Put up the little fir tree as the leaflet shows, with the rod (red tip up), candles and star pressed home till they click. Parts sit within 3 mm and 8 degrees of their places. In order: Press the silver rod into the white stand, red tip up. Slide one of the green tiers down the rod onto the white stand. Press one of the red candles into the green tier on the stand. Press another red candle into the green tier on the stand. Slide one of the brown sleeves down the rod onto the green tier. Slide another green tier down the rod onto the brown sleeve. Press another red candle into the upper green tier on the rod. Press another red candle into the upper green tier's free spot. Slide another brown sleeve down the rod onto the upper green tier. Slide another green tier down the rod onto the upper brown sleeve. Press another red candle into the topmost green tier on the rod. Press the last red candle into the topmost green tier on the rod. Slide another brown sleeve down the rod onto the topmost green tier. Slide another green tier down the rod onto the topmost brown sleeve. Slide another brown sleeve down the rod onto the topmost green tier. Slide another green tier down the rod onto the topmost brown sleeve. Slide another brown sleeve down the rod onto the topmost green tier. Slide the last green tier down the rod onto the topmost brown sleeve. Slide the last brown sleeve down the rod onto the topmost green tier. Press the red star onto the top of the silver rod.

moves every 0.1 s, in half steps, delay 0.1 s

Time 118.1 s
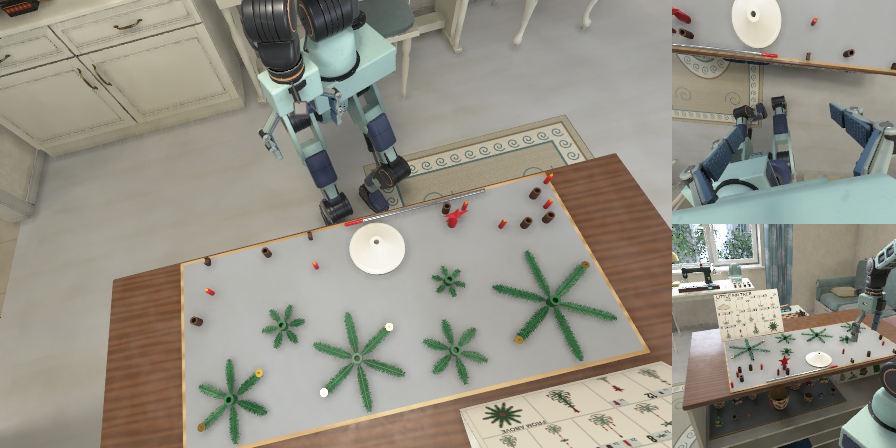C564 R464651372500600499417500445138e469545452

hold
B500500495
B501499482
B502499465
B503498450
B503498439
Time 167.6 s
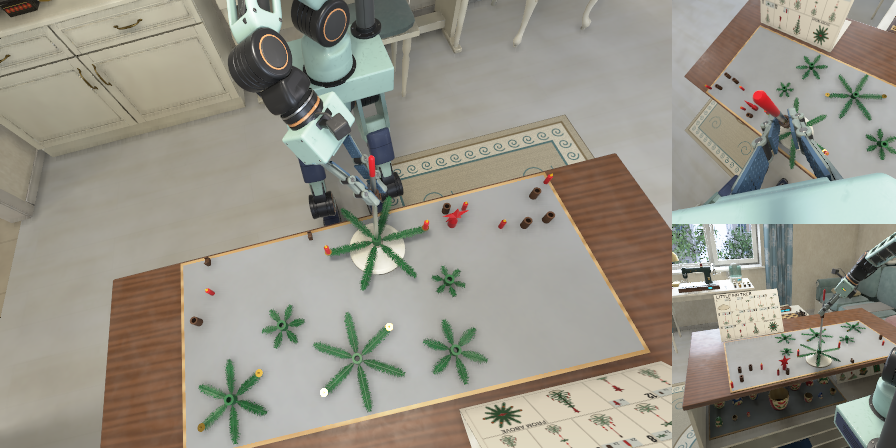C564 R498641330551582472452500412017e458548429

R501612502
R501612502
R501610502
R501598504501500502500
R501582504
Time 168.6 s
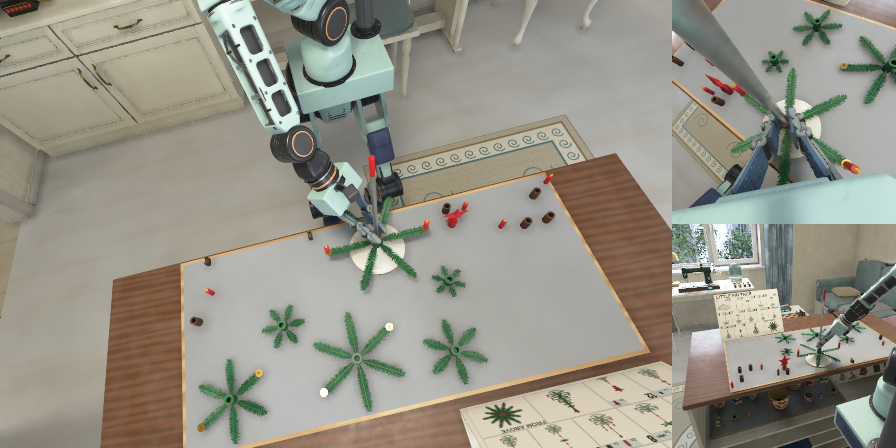C564 R498684330550582471451499413017e439564405

R501504502
R500502500503500500517
R500500500
hold
hold
R496496498500500500503
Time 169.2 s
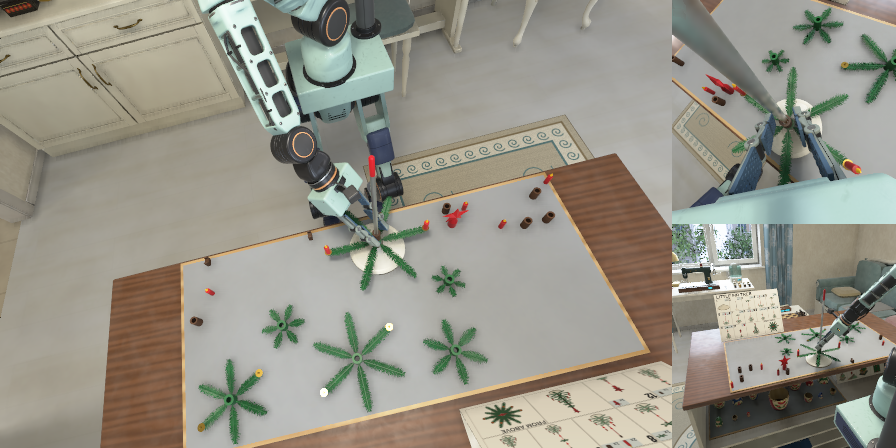C564 R498684330550582472451500413034e439564405

R480486504
R461472506
R448470484
R442476452500498500500
R452492423
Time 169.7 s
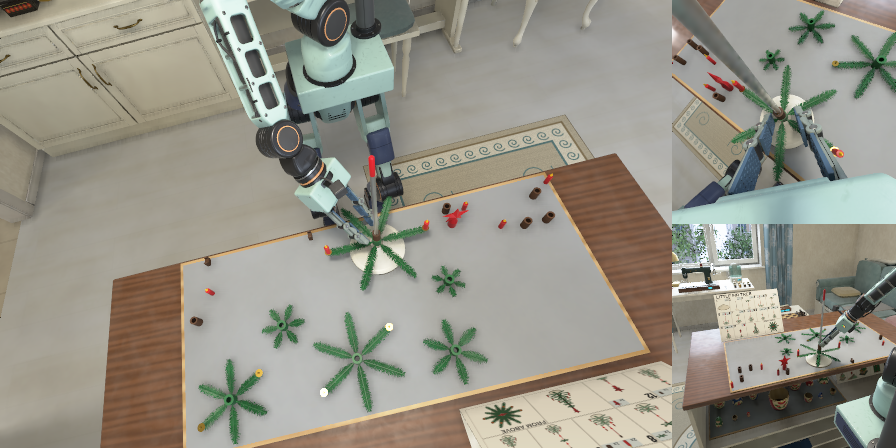C564 R491679329550582472451500413037e438562409

R466506406500502500500
R477516397500506500500
R480518397498508501500
R482520398498510501500
R486524395498514501500
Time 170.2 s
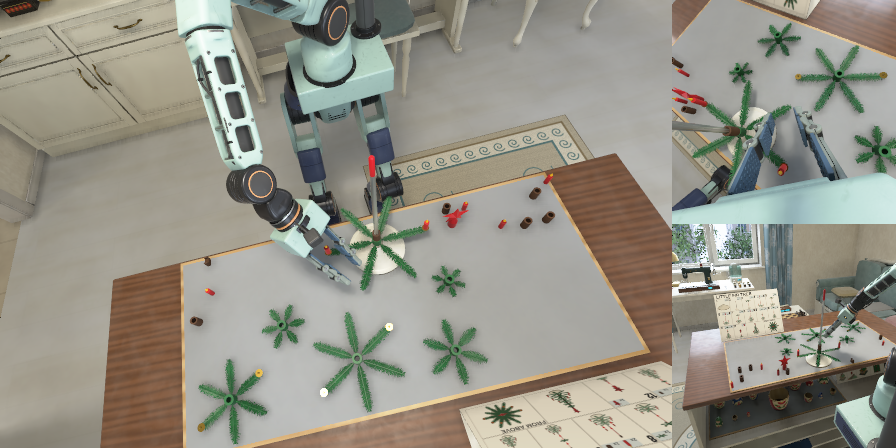C564 R481680305550582472449501414037e437572395

R487526394498516501500
R490528397498516501500
R497534399498514501500
R504540408496510501500
R510538434496506501500
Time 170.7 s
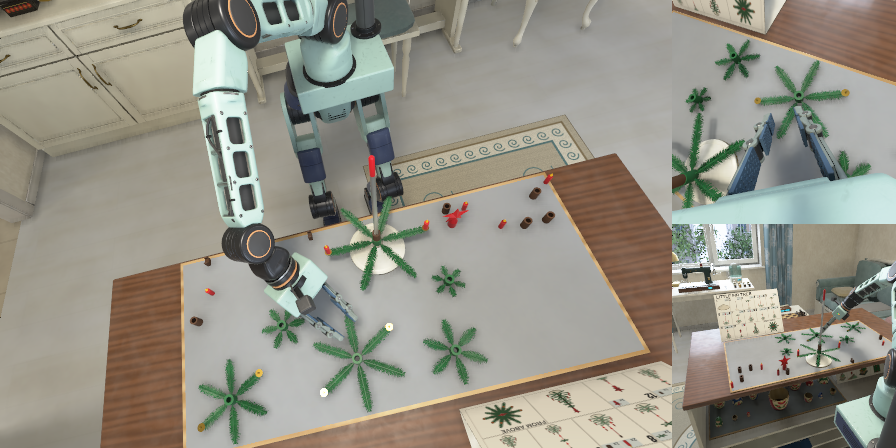C564 R478687277546582467440502420037e442589378

R512532464
R510518484
hold
R499498498
hold
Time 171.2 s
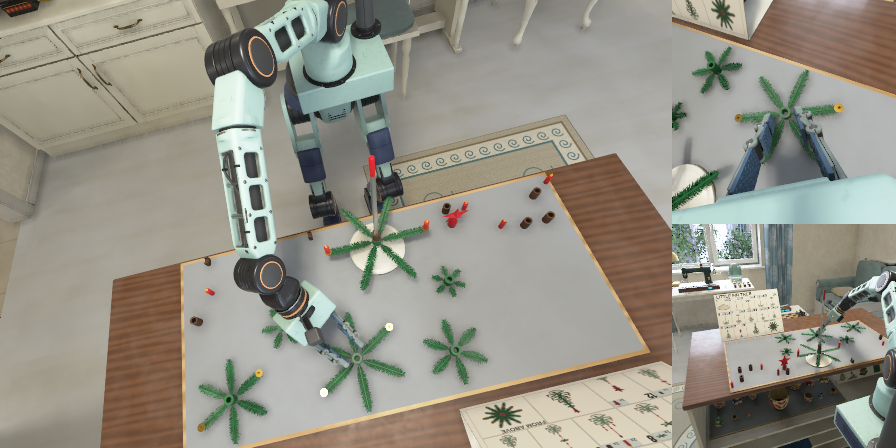C564 R481694267545582465438500422037e446599371

hold
hold
hold
R509512490
R519524482
R520530481
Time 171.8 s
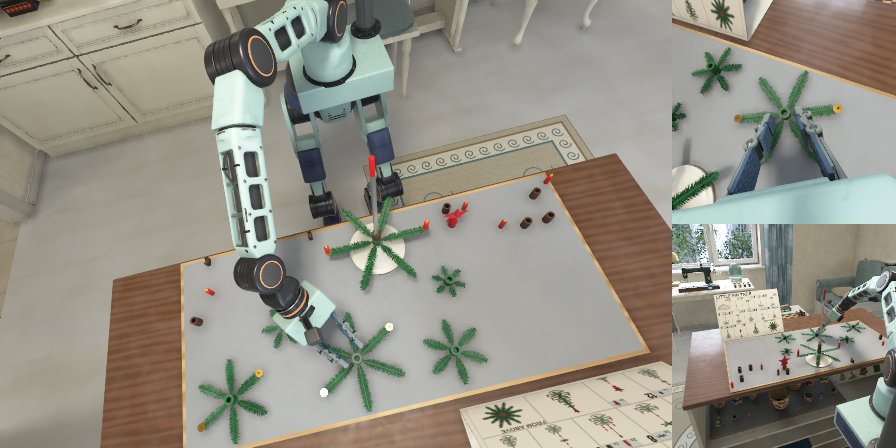C564 R481695266545582464437500422037e446600371

R515524487
R508516494
hold
hold
R500498500500500500463
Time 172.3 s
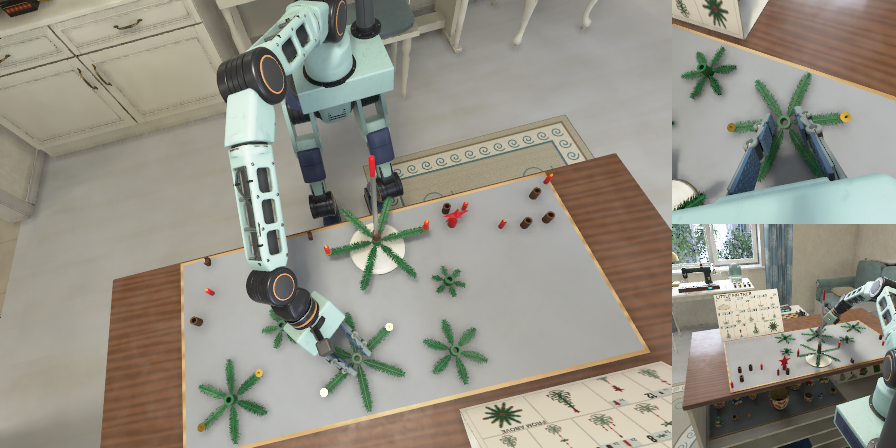C564 R484700263545582464437500422037e449606368

hold
R500500500
hold
hold
hold
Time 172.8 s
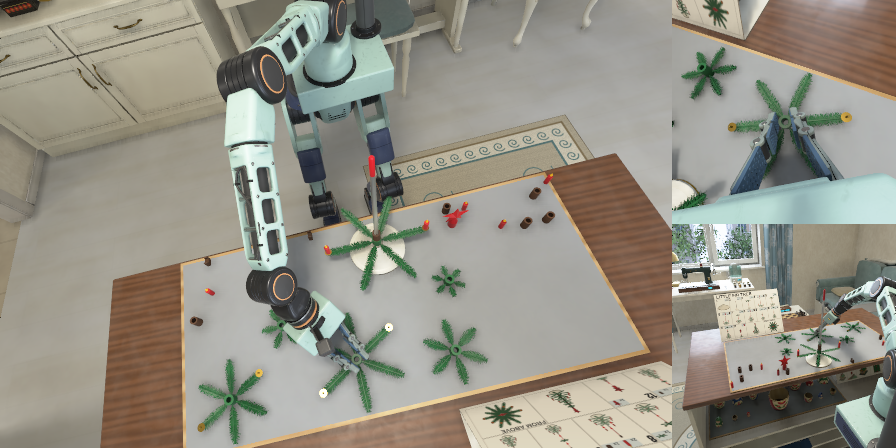C564 R484700263545582464437500422021e449606368

hold
hold
R500474503
R501446504500502500500
R501414510
R504400517
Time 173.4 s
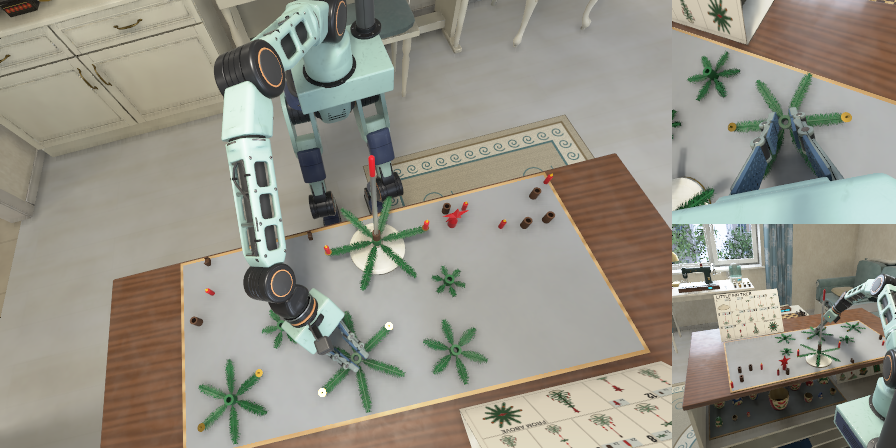C564 R484692264544582463437500423021e449598371

R504394523
R505392527
R504394530502502499500
R506394532
R506394532
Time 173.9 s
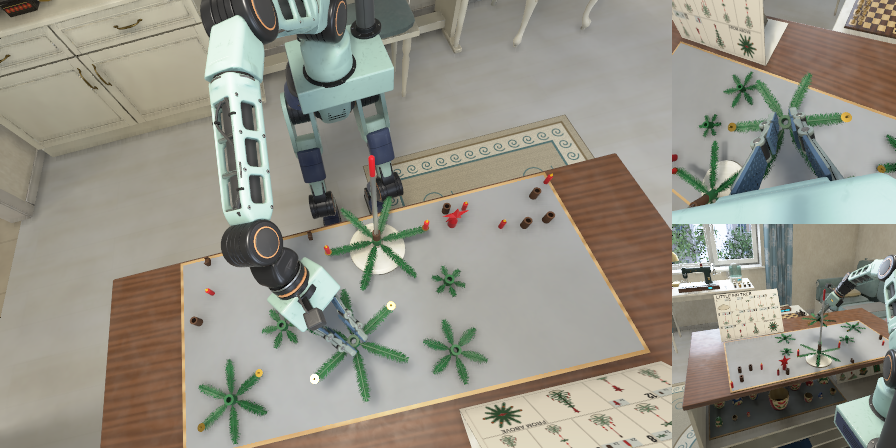C564 R486664271544582463436500423021e451579382

R507398533
R507396533
R508396535
R508396535
R508396535
